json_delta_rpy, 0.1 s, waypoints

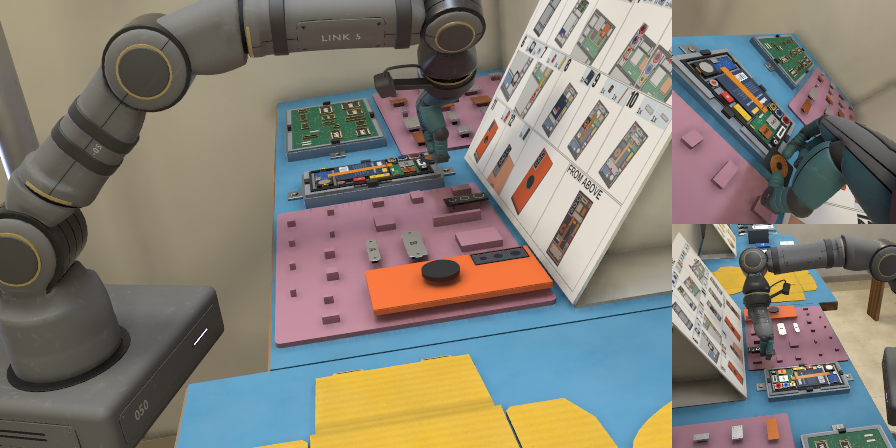R 495 235 44, 1 -2 -100, -35 94 -2, 11, tips 14 22 90, 15 54 91, 6 36 59. Base. Camera 667 -633 352, -32 86 -39, 95 28 -14

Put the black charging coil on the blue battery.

{"arm": {"position": {"x": -38.2, "y": 16.4, "z": 2.1}, "rotation": {"roll": -0.2, "pitch": 0.1, "yaw": -0.1}, "grip": 0.12, "thumb": {"thumb_x": 0.0, "thumb_y": -1.0, "thumb_z": 0.5}, "index": {"index_x": 0.5, "index_y": -0.8, "index_z": -0.1}, "middle": {"middle_x": 0.0, "middle_y": 0.0, "middle_z": -0.1}}, "base": {"forward": 0.5, "left": 0.5, "turn_left": 0.0}}
